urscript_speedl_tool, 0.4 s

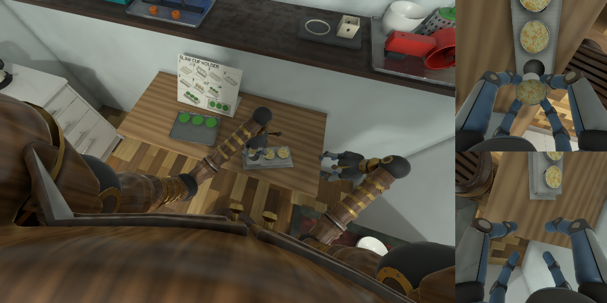R 505 820 308, -23 91 35, 68 -11 73, 84, tips 0 -52 179, 52 0 179, 0 52 178, -52 0 179. L 131 847 421, -2 100 0, 75 1 -66, 59, tips 0 39 179, 39 0 179, 0 -40 178, -40 0 178. Camera 1821, 0 90 43, 100 0 0

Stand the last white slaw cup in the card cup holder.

speedl(in_tool([0.000, 0.000, 0.000, 0.00, 0.00, 0.00]), a=5) # right
rq_move(144) # right
set_thumb([0.000, 0.000, 0.000]) # right
set_index([0.000, 0.000, 0.000]) # right
set_middle([0.000, 0.000, 0.000]) # right
set_ring([0.000, 0.000, 0.000]) # right
speedl(in_tool([0.018, 0.050, 0.045, 0.00, 0.00, 0.00]), a=5) # left
rq_move(197) # left
set_thumb([0.000, 0.000, 0.000]) # left
set_index([0.000, 0.000, 0.000]) # left
set_middle([0.000, 0.000, 0.000]) # left
set_ring([0.000, 0.000, 0.000]) # left
